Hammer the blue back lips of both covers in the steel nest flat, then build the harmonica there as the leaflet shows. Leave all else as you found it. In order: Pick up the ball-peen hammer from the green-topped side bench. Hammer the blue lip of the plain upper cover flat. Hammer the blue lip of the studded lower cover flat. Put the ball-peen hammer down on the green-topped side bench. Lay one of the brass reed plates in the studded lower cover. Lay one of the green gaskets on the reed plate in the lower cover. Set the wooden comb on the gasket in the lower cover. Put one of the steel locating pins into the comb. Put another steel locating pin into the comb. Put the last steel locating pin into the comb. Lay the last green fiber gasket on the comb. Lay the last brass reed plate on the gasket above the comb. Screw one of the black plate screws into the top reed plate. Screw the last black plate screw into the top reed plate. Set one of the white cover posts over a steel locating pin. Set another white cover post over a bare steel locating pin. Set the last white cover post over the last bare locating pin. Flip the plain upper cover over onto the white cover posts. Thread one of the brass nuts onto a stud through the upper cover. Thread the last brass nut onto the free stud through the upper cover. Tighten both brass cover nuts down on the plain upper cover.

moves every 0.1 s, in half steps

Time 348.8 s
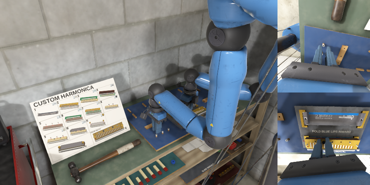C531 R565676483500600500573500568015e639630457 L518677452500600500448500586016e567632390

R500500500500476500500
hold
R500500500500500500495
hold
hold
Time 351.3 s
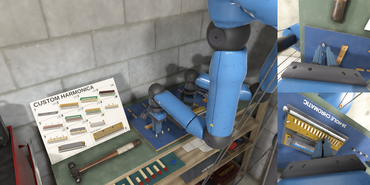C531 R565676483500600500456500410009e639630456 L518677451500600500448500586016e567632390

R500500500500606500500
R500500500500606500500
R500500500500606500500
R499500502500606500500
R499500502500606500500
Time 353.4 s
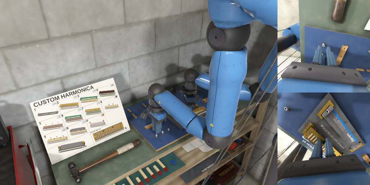C531 R564676483500600500504500600015e639630457 L518677452500600500448500586016e567632390

R500500500500460500500
R500500500500418500500
R500500500500398500500
R500500500500394500500
R500500500500394500500
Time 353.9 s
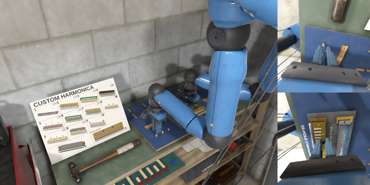C531 R564676483500600500438500578015e639630457 L518677452500600500448500586016e567632390

R500500500500394500500
R501500498500394500500
R501500498500394500500
R500498500500392500500
R500498500500394500500
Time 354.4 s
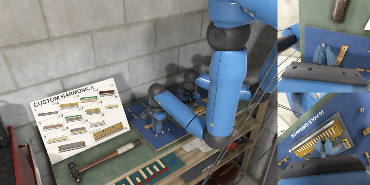C531 R564676483500600500401500488015e639630456 L518677452500600500448500586016e567632390

R500500500500394500500
R500500500500394500500
R502500501500394500500
R502500501500394500500
R500500500500394500500
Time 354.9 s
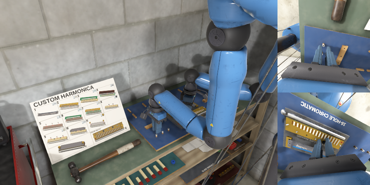C531 R565676483500600500468500405015e639630456 L518677452500600500448500586016e567632390

R500498500500394500500
R500498500500392500500
R500500500500392500500
R500500500500394500500
R500500500500394500500
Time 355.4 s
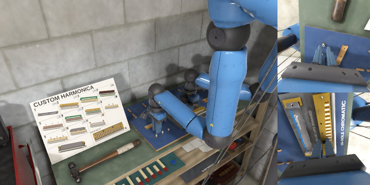C531 R564676483500600500564500423015e639630457 L518677452500600500448500586016e567632390

R500500500500394500500
R500500500500394500500
R501498498502394501500
R501498498502394501500
R500500500500394500500
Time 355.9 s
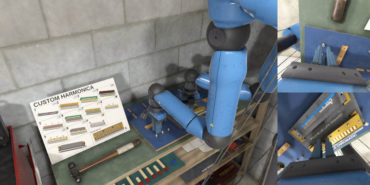C531 R565676483500600500599500514015e639630456 L518677452500600500448500586016e567632390

R500500500500394500500
R500500500500394500500
R500500500500400500500
R500500500500434500500
hold
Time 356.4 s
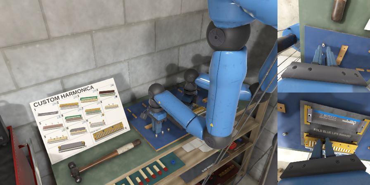C531 R564676483500600500559500581015e639630456 L518677452500600500448500586016e567632390

R500500500500496500500
R500498500500500500495
hold
hold
hold
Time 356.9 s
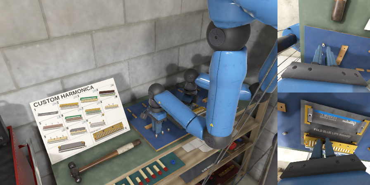C531 R564676483500600500559500581010e639630457 L518677452500600500448500586016e567632390

hold
R500500500500500500497
hold
hold
R500500500500504500500
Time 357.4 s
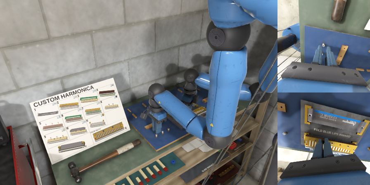C531 R564676483500600500559500581009e639630457 L518677451500600500448500586016e567632390

R500500500500540500500
R500500500500584500500
R500500500500602500500
R500500500500606500500
R500500500500606500500
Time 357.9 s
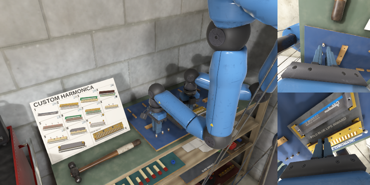C531 R565676483500600500599500511009e639630457 L518677452500600500448500586016e567632390

R500500500500606500500
R500500500500606500500
R500500500500606500500
R500500500500606500500
R498500499500606500500
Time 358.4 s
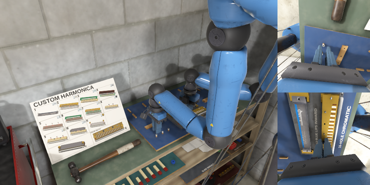C531 R565676483500600500562500421009e639630457 L518677452500600500448500586016e567632390

R498500499500606500500
R500500500500606500500
R500500500500606500500
R500500500500606500500
R500500500500606500500
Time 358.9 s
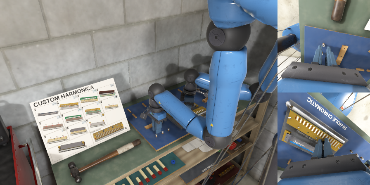C531 R564676483500600500466500406009e639630456 L518677451500600500448500586016e567632390

R500500500500606500500
R500500500500606500500
R500500500500606500500
R500500500500606500500
R500500500500606500500
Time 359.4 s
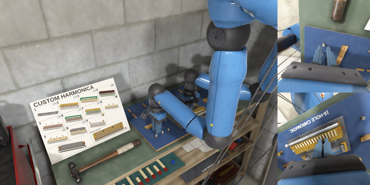C531 R564676483500600500405500470009e639630456 L518677451500600500448500586016e567632390

R502500501500606500500
R502500501500606500500
R502500501500606500500
R500500500500606500500
R500500500500606500500
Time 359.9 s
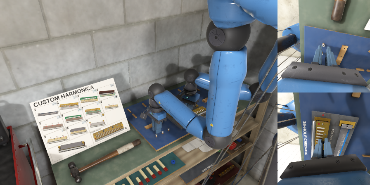C531 R564676483500600500424500566009e639630456 L518677452500600500448500586016e567632390

R500500500500606500500
R500500500500606500500
R500500500500602500500
R501500498500566500500
R501500498500524500500
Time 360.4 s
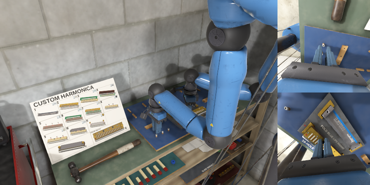C531 R564676483500600500505500600009e639630457 L518677452500600500448500586016e567632390

hold
hold
R500500500500498500506
hold
hold
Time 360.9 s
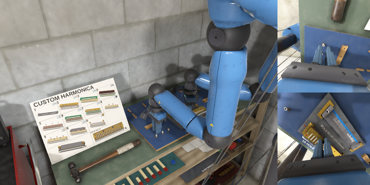C531 R564676483500600500505500600009e639630456 L518677452500600500448500586016e567632390

hold
R500500500500496500500
R500500500500460500500
R500500500500416500500
R500500500500396500500
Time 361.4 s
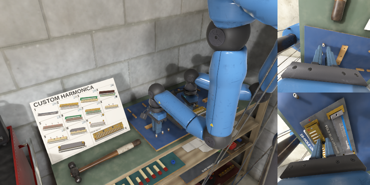C531 R564676483500600500463500593015e639630456 L518677452500600500448500586016e567632390

R500498500500394500500
R500498500500392500500
R500500500500392500500
R500500500500394500500
R501500498500394500500
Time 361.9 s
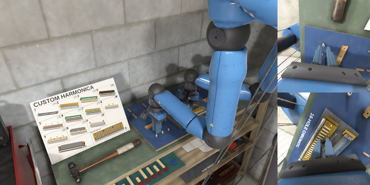C531 R564676483500600500401500517015e639630456 L518677452500600500448500586016e567632390

R501500498500392500500
R500500500500392500500
R500500500500392500500
R500498500500394500500
R502498501500394500500
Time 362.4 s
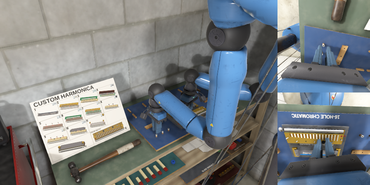C531 R564676483500600500435500424015e639630456 L518677452500600500448500586016e567632390

R500500500500394500500
R500500500500392500500
R500500500500392500500
R500500500500392500500
R500500500500398500500
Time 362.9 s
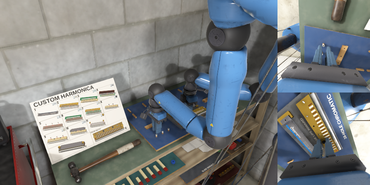C531 R564676483500600500531500405015e639630457 L518677452500600500448500586016e567632390

R500498500500434500500
hold
hold
R500500500502500501494
hold
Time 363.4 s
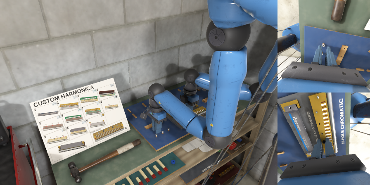C531 R564676483500600500549500413015e639630456 L518677452500600500448500586016e567632390

hold
hold
R501500498500500500497
hold
R500500500498506499497
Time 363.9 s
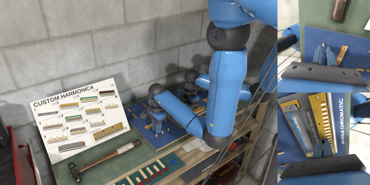C531 R564676483500600500548500413009e639630456 L518677452500600500448500586016e567632390

R500500500498542499497
R500500500500582500500
R500500500500602500500
R500500500500608500500
R501500498500608500500
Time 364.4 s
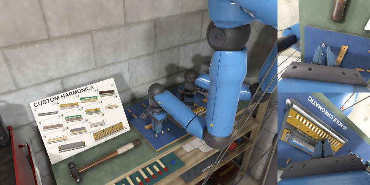C531 R564676483500600500468500405009e639630456 L518677452500600500448500586016e567632390

R501500498500608500500
R501500498498608499500
R500500500498606499500
R500500500500606500500
R500500500500608500500
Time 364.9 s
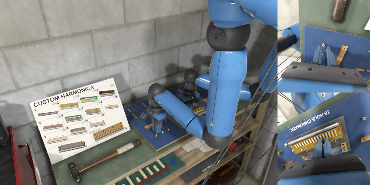C531 R564676483500600500402500478009e639630457 L518677452500600500448500586016e567632390

R501500498500608500500
R500500500500608500500
R500502500500608500500
R500502500500608500500
R500502500500606500497
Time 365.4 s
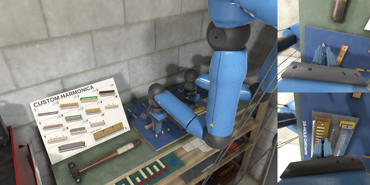C531 R564676483500600500431500572009e639630456 L518677451500600500448500586016e567632390

R500500500500606500500
R500500500500608500500
R500500500500604500500
R500500500500568500500
hold
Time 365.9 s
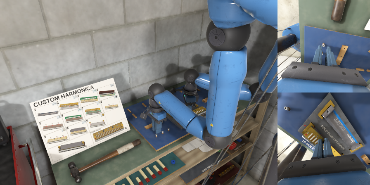C531 R564676483500600500504500600009e639630456 L518677452500600500448500586016e567632390

R500500500500504500500
hold
hold
R500500500500500500510
R500500500500500500507
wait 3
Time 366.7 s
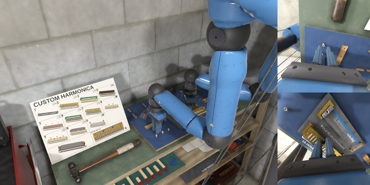C531 R564676483500600500505500600016e639630457 L518677452500600500448500586016e567632390

hold
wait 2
R502482501
R505466503500496500503
R515474516500480500500
R529490532500464500500
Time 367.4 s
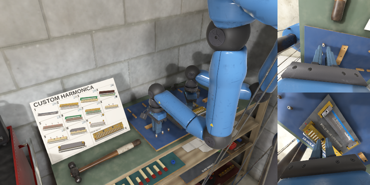C531 R566671484500600500498500600019e639630457 L518677451500600500448500586016e567632390

R545500545500450500500
R555502557500438500500
R560502561500430500500
R561500562501428498500
R561500564503428499500
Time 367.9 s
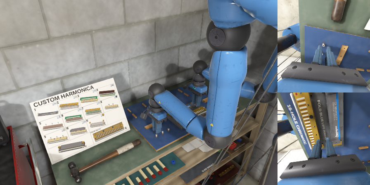C531 R581672500500600499443500582019e646631457 L518677452500600500448500586016e567632390

R561502564502428501500
R561502564500426500500
R561502564501426498500
R561502564501428498500
R559502563501428498500
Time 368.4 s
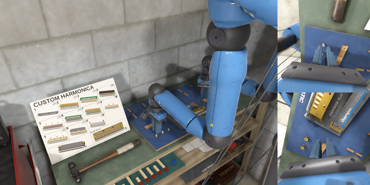C531 R598672517500600499404500527019e649631459 L518677452500600500448500586016e567632390

R552506558502426501500
R549512552502428501500
R542516542501436498500
R534514536501446498500
R524510524501462498500
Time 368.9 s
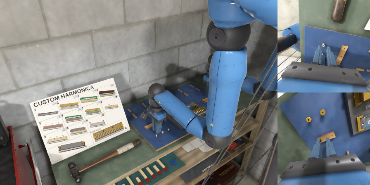C531 R610676531500600499406500465019e649631462 L518677452500600500448500586016e567632390

R515504516501476498500
R507502508500486500500
R503500504502494501500
R502500501
hold
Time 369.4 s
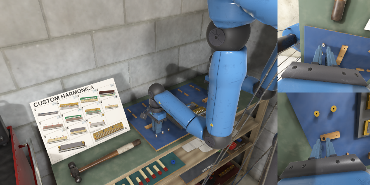C531 R612676533500600500411500454019e649631463 L518677452500600500448500586016e567632390

hold
hold
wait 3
R499514497
R499528497
R501530498
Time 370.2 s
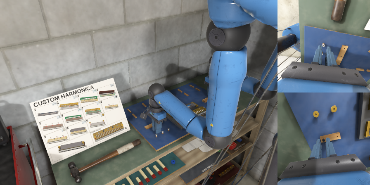C531 R612679533500600500411500454019e649631462 L518677452500600500448500586016e567632390

R500522500
R500512500
hold
hold
R500500500500498500495
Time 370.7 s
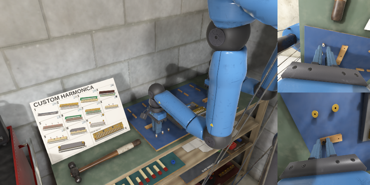C531 R612683533500600500411500454019e650631462 L518677452500600500448500586016e567632390

hold
hold
hold
R500498500500502500496
hold
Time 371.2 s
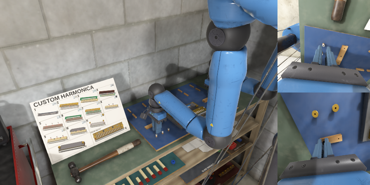C531 R612683533500600500411500454010e650631462 L518677452500600500448500586016e567632390

R500500500500500500497
hold
hold
hold
R500486500
R500472500500498500500
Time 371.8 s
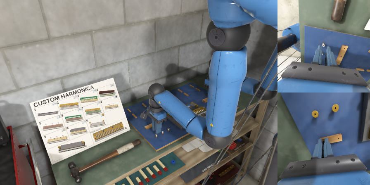C531 R612683533500600500411500454009e649631462 L518677452500600500448500586016e567632390

R499454497500494500500
R494446493500486500500
R486462482500462500500
R478486472498438499500
R471496464498416499500
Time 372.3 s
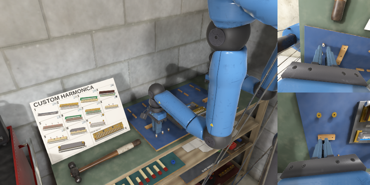C531 R609672529500600500428500430009e649631462 L518677452500600500448500586016e567632390

R466496460500404500500
R463498456500398500500
R461498455500396500500
R463496456500396500500
R463496456497394501500
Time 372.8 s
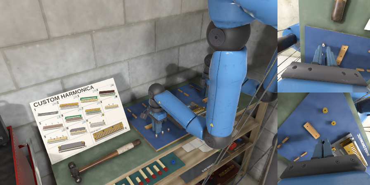C531 R599671517500600501517501401009e649631458 L518677451500600500448500586016e567632390

R463498456497394501500
R463498456500396500500
R464496454500396500500
R464496454500394500500
R463498456499396502500
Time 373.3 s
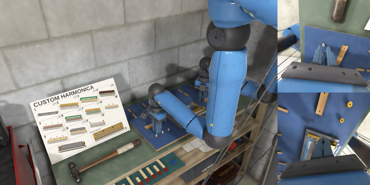C531 R589670505501600500593500462009e649631456 L518677452500600500448500586016e567632390

R463498456497396501500
R464498459500398500500
R466500460500404500500
R471502464498418499500
R476502471497432501500
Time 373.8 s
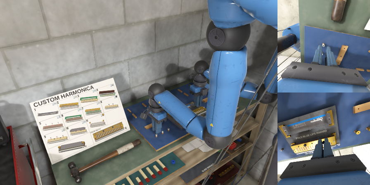C531 R580670494501600500589499545009e647631456 L518677452500600500448500586016e567632390

R483502481499452502500
R490502489499472502500
R496500494500486500500
R497500496500492500500
hold
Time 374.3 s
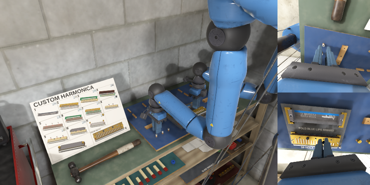C531 R577671490500600500569500573009e646631455 L518677452500600500448500586016e567632390

hold
hold
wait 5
R500504500
R500506500
R502508501
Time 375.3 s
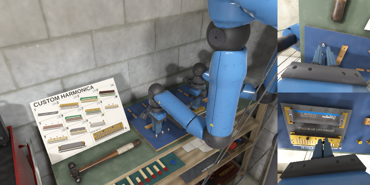C531 R577672490500600500569500573009e646631455 L518677452500600500448500586016e567632390

R502508501
R500506500
R500504500
R501504498
R501506498
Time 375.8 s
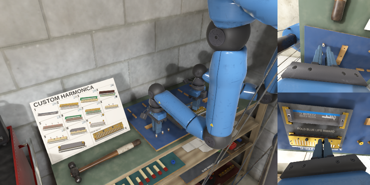C531 R577673490500600500569500573009e647631455 L518677452500600500448500586016e567632390

R500506500
R500506500
R500506500
R500506500
hold
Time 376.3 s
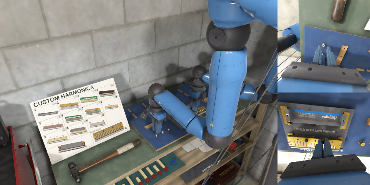C531 R577675490500600500569500573009e647631455 L518677452500600500448500586016e567632390

hold
hold
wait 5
R500500500500518500500
R500500500500552500500
R500500500500574500500
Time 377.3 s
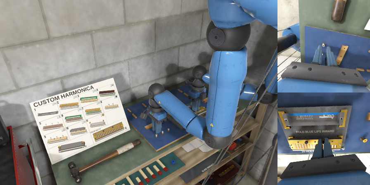C531 R577675490500600500581500559009e647631455 L518677452500600500448500586016e567632390

R500502500500580500500
R500502500500582500500
R500502500500582500500
R500502500500582500500
R500502500500582500500
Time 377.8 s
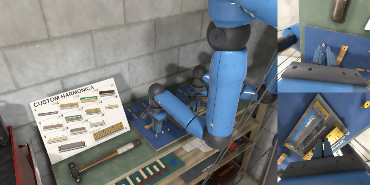C531 R577675490500600500599500485009e647631455 L518677451500600500448500586016e567632390

R500502500500582500500
R500500500500580500500
R498500499500580500500
R498502499500582500500
R500502500500582500500
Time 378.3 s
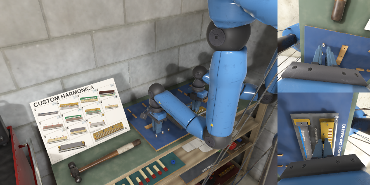C531 R577675490500600500560500420009e647631455 L518677451500600500448500586016e567632390

R500500500500582500500
R500500500500582500500
R500502500500580500500
R500502500500580500500
R500502500500582500500
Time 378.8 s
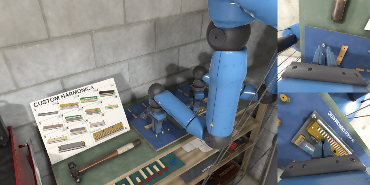C531 R577675490500600500486500401009e647631455 L518677451500600500448500586016e567632390

R499502502500582500500
R499502502500582500500
R499502502500582500500
R499502502500580500500
R499500502500582500500
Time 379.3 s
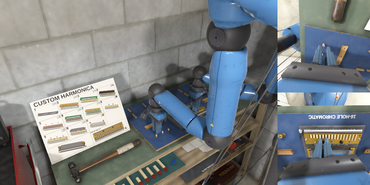C531 R577675490500600500425500434009e647631455 L518677451500600500448500586016e567632390

R499502502500582500500
R501502503500580500500
R501500503500582500500
R501500503500582500500
R499502502500582500500
